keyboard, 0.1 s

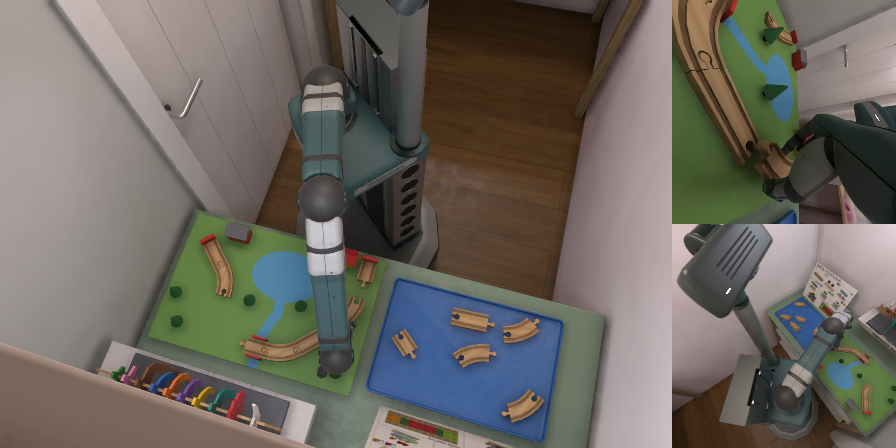R -111 1476 368, 39 89 25, -54 0 84, 25, tips 15 18 124, 15 72 125, 6 45 62. Base. Camera 2308, -9 92 39, 100 9 0

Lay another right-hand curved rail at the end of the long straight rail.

> a1 x15
